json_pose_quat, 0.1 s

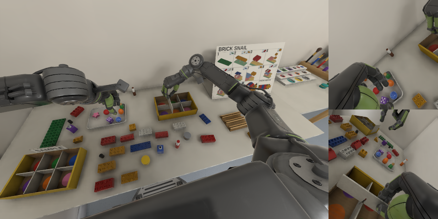R 522 -159 78, 1 18 -98, 5 98 18, 0, tips 15 40 124, 23 53 125, 6 53 125, -10 43 56, -22 42 51. L 422 98 175, 0 0 -100, -99 11 0, 31, tips 15 -24 125, 24 -70 125, 6 -70 126, -10 -40 66, -21 -39 59. Base. Head -15 51. Camera 96 -20 517, 60 -16 -78, -26 -97 0
{"right": {"position": [0.522, -0.159, 0.078], "rotation": [0.001, 0.023, 0.996, 0.091], "gripper": 0.000, "thumb": [0.015, 0.040, 0.124], "index": [0.023, 0.053, 0.125], "middle": [0.006, 0.053, 0.125], "ring": [-0.010, 0.043, 0.056], "little": [-0.022, 0.042, 0.051]}, "left": {"position": [0.422, 0.098, 0.175], "rotation": [0.000, -0.666, 0.746, 0.001], "gripper": 0.031, "thumb": [0.015, -0.024, 0.125], "index": [0.024, -0.070, 0.125], "middle": [0.006, -0.070, 0.126], "ring": [-0.010, -0.040, 0.066], "little": [-0.021, -0.039, 0.059]}, "base": [0.000, 0.000, 0.000], "head": [-0.264, 0.894]}

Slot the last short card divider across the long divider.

{"right": {"position": [0.522, -0.159, 0.073], "rotation": [0.002, 0.023, 0.996, 0.091], "thumb": [0.017, 0.059, 0.116], "index": [0.021, 0.043, 0.121], "middle": [0.006, 0.044, 0.120], "little": [-0.021, 0.041, 0.051]}, "left": {"rotation": [0.001, -0.666, 0.746, 0.001]}}
